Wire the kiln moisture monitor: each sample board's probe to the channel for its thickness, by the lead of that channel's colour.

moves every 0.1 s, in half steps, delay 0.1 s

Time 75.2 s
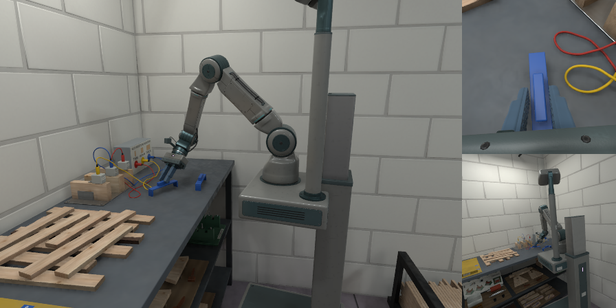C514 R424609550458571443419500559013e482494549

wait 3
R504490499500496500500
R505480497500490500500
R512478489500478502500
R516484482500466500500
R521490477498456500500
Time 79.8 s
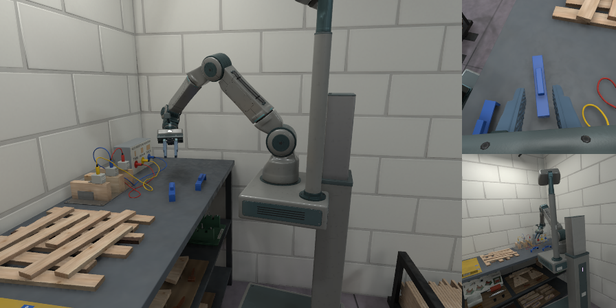C514 R434583554512571430401500484032e485492551

done
